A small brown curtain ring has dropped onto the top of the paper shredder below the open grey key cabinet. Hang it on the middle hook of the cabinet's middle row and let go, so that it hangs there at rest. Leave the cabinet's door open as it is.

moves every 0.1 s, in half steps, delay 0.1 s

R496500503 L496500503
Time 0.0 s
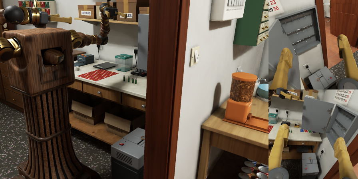C520 R425520537572510569569506428100e308527496 L479521638547517413413494452100e438571733

L501512496500500502500
L509532482503498504500
L519562467507496505500
L527586451509492507500
L534606442511492506500
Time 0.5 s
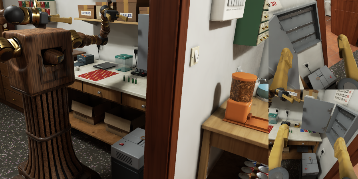C520 R425520537572510569569506428100e308527496 L481527634547519414413493451100e437572733

L537616436511490508500
L538622433513492508500
L538626431513490508500
L538626431513490508500
L538628431514490510500
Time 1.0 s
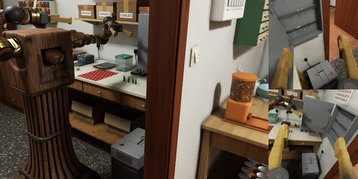C520 R425520537572510569569506427100e308527496 L489551621551529419417493444100e439570732

L536628434514490510500
L537630436514490510500
L537634440514490510500
L536636444514490510500
L534638448514490510500
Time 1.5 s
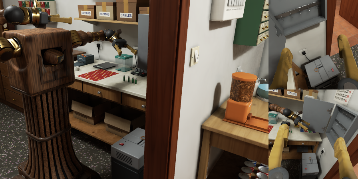C520 R425520537572510569569506427100e308527496 L498576607554540426422492438100e449561725

L533640454516490510500
L530642459516490510500e581486396
L529644463516488510500
L528648469516488510500
L526650474516488512500
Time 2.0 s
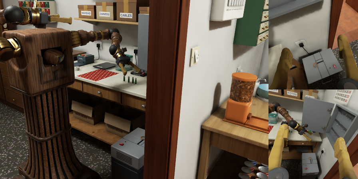C520 R425520537572510569569506427100e308527496 L505604598556551435427494432100e461557711

L524650482516488512500
L521650489516488512500
L517652493516488510500
L516652498516488510500
L514652500516488510500
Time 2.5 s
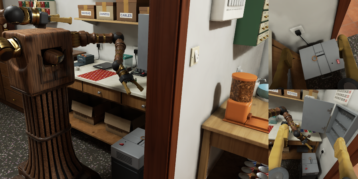C520 R425520537572510569569506427100e308527496 L510634595556562445433496426100e471563695

L515652504516488512500
L513646504516488510500
L513634504514488510500
L510612502511490508500
L507588503509492507500
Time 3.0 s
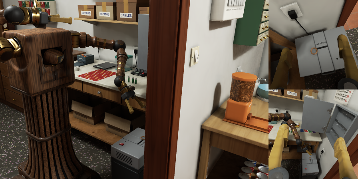C520 R425520537572510569569506427100e308527496 L513663595555571456439499421100e474574681

L503560504507496505500
hold
hold
hold
hold
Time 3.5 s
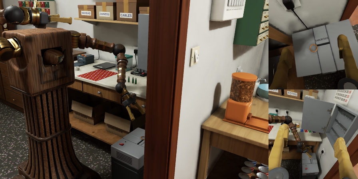C520 R425520537572510569569506428100e308527496 L514673595554574460441500419100e474580674

hold
hold
hold
L494498503
hold
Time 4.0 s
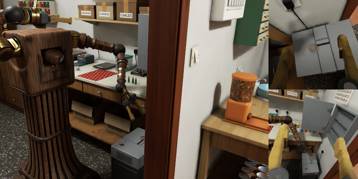C520 R425520537572510569569506428100e308527496 L514673595554574460441500419100e474580674

hold
hold
hold
R496502503 L496504503
R496514503e528512496 L496514503e501526478
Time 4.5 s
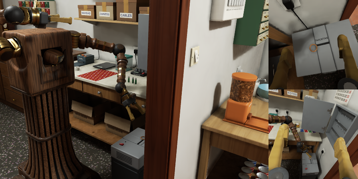C520 R425520537572510569569506428100e308527496 L514673595554574460441500419100e474580674

R496530503e528530496 L496532503e501542478
R496548501e527548494 L496550503e501560478
R496562503e527558492 L497564505e500570474
R496566503e527560492 L496566503e500572472
R496562503e527558494 L496562503e500568474
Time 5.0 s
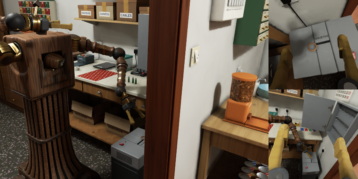C520 R425528537572510569569506428100e308534496 L514681595554574460441500419100e474587674

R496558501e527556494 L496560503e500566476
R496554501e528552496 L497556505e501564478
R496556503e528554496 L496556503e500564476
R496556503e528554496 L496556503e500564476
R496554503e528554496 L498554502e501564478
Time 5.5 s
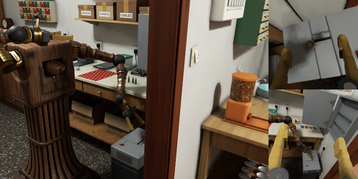C520 R425540537572510569569506427100e308545496 L514693595554574460441500419100e474599674

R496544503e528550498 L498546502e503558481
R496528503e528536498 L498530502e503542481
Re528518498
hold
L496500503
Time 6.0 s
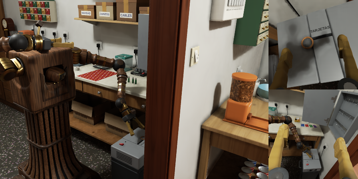C520 R425547537572510569569506427100e308554496 L514700595554574460441500419100e474608674

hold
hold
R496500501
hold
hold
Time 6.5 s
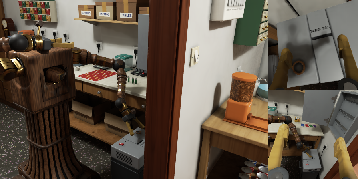C520 R425547537572510569569506428100e308554496 L514700595554574460441500419100e474608674

L497500507500500500460
L493504523500500500460
L489510544500498500460
L485516563502498500460
L485520573502498500460
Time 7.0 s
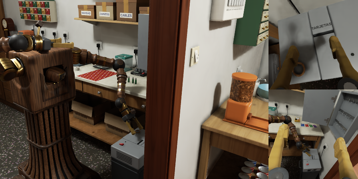C520 R425548537572510569569506428100e308555496 L513701599555574460441500419059e474608677

L486522569500500500464
L489522558
L492524540
L496526525
L498528512
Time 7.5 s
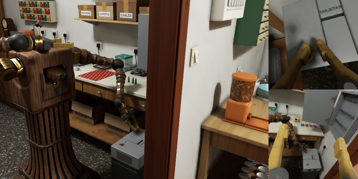C520 R425548537572510569569506428100e308555496 L511706610555574460442500419014e471610686

L499526504
L498518502
hold
hold
hold
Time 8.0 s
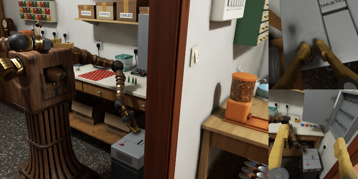C520 R425548537572510569569506428100e308555496 L511710611555574461442500419014e471613685

L498502502
L498504502
hold
hold
hold
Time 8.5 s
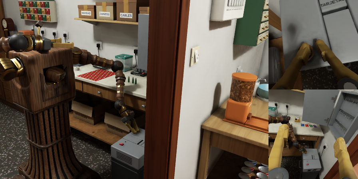C520 R425548537572510569569506428100e308555496 L511710611555574461442500419014e471613685

hold
L495498495
L492498487
L488498472
L483500458
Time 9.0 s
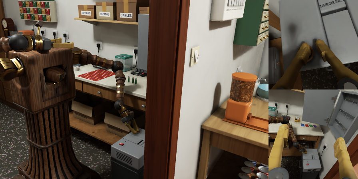C520 R425548537572510569569506428100e308555496 L511710609555574461442500419014e471613684

L479500443
L477500433
L474500425
L474498421
L472498421
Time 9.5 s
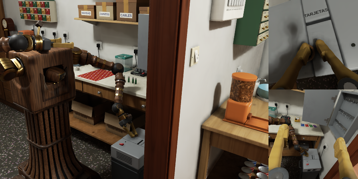C520 R425548537572510569569506427100e308555496 L507711597555574461442500419014e472615675

L472498421
L472498421
L472498421
L469498420
L472498421
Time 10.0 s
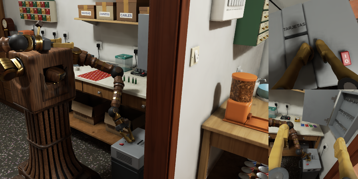C520 R425548537572510569569506427100e308555496 L503711581555574461442500419014e472618662

L472498421
L472498421
L472498421
L470498424502500498500
L467500430504500497500
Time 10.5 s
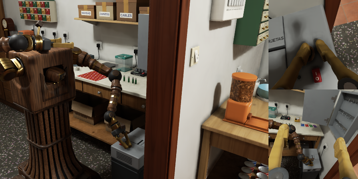C520 R425548537572510569569506427100e308555496 L498711565555574461442500419014e469620648

L467500440507500495500
L474502460515500490500
L482504476524500482500
L488504490531500477500
L491506495534500474500
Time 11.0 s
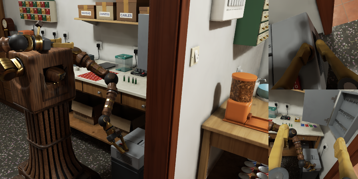C520 R425548537572510569569506427100e308555496 L493711555559574467442511419014e464621634

L493506497536500474500
L494506499536500474500
L494504499533500477500
L494502499527500480500
L494502501522500484500
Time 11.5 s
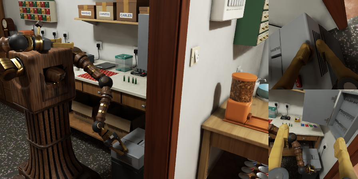C520 R425548537572510569569506427100e308555496 L492712554572568485447540425015e456624622

L494500503518502487500
hold
R496498503
L497498505
hold
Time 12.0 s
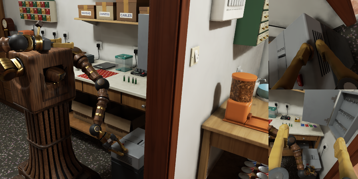C520 R425548537572510569569506428100e308555496 L492712554576564490449550430014e451626617

L497498505500498500486
hold
hold
hold
hold
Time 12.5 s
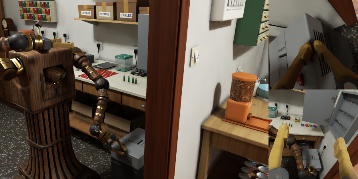C520 R425548537572510569569506428100e308555496 L492712554577564491450551430006e451626617

hold
hold
L496490503
L497478505
L504462512
L514446522
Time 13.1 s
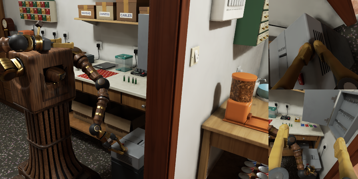C520 R425548537572510569569506428100e308555496 L492711554576564491450550430005e452625617

L526434536
L534422547500502500500
L540408548498502498500
L540394547495504497500
L538380535491506493500
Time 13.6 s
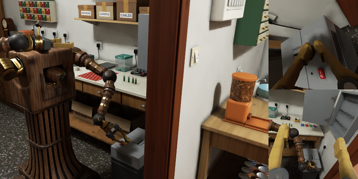C520 R425548537572510569569506428100e308555496 L498697561576564489449550430005e462614624

L536368525487508492500
L533360517484510490500
L532356511484512490500
L532354509484512488500
L532354509482512489500
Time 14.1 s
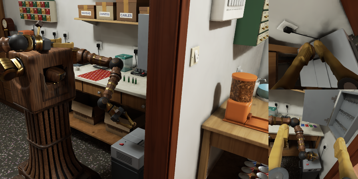C520 R425548537572510569569506428100e308555496 L505671565579558479447546429005e472597637

L530354510482512489500e515436560
L530352508482512489500e512442563
L530354508482512491500
L530354508482512489500
L530354510482512489500
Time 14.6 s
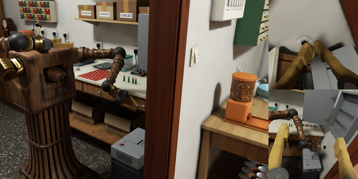C520 R425547537572510569569506428100e308555496 L511642566580549466444541428005e476582652

L530354510482512489500
L530354510482512491500
L530354508482512491500
L528354510482512491500
L528352510482512489500
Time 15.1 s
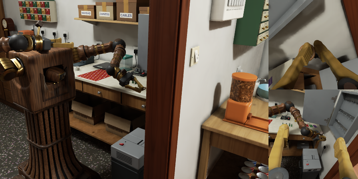C520 R425548537572510569569506428100e308555496 L517614568580539454441536428005e475570666

L528352510482512489500
L528352510482512489500
L528354508482514489500
L528356508482514489500
L526368508484512490500
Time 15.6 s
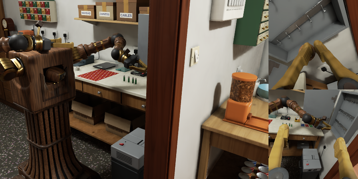C520 R425548537572510569569506428100e308555496 L523585569578527443437533429005e471562677

L522382509485510492500
L515404508489508494500
L511426506491506495500
L507454505
L503476504496502499500
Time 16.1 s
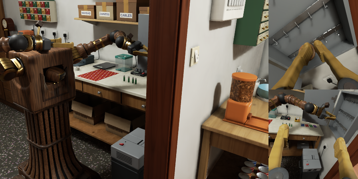C520 R425548537572510569569506428100e308555496 L528565570575518436434530431005e468557682

L501490504498500498500
hold
hold
hold
L514492488
L532484473
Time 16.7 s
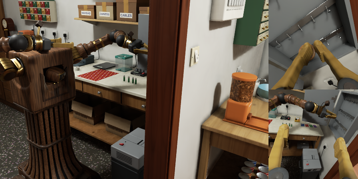C520 R425548537572510569569506428100e308555496 L528563570575516436434529431005e468557682

L550478458500498500500
L555476453
L554476455500498500500
L548478460
L538486470
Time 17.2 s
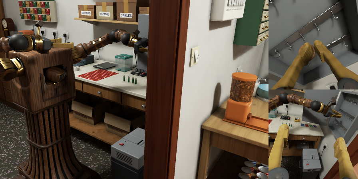C520 R425548537572510569569506427100e308555496 L537560563575517437435529430005e469554672

L529494477
L520506485
L515512490500498500500
L509518493
L506518497
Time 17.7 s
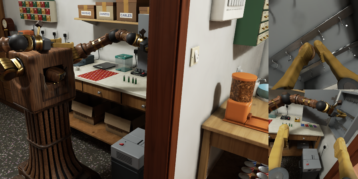C520 R425548537572510569569506427100e308555496 L544559558575517437435529430005e469554664

L500514500
hold
hold
hold
hold
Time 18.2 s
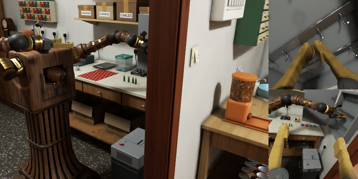C520 R425548537572510569569506428100e308555496 L545561557576517437435529430005e470555663

hold
L496502503500500500510
L496502503500500500507
hold
hold
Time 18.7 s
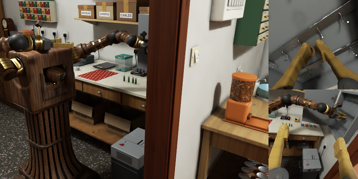C520 R425548537572510569569506428100e308555496 L545561557576517437435529430013e470555663

L490500504
L480498503
L471498507
L463498512
L457500521500500500540e507514505
